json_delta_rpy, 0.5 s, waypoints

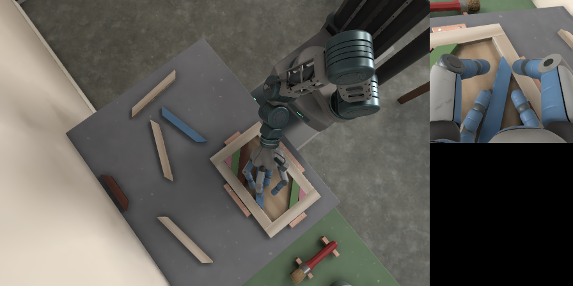R 459 214 903, 52 61 -60, 53 -78 -34, 53, tips 0 -36 158, 36 0 158, 0 36 157, -37 0 157. Base. Camera 609 138 1878, -11 -14 -98, -79 61 0

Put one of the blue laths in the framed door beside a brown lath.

{"arm": {"position": {"x": -5.6, "y": -63.9, "z": -0.6}, "rotation": {"roll": 0.1, "pitch": 0.1, "yaw": -0.1}, "thumb": {"thumb_x": 0.0, "thumb_y": -0.2, "thumb_z": 0.3}, "index": {"index_x": 0.0, "index_y": 0.0, "index_z": 0.1}, "middle": {"middle_x": 0.0, "middle_y": -0.5, "middle_z": 0.1}, "ring": {"ring_x": 0.3, "ring_y": 0.0, "ring_z": 0.7}}, "base": {"forward": 0.1, "left": 0.0, "turn_left": 0.0}}
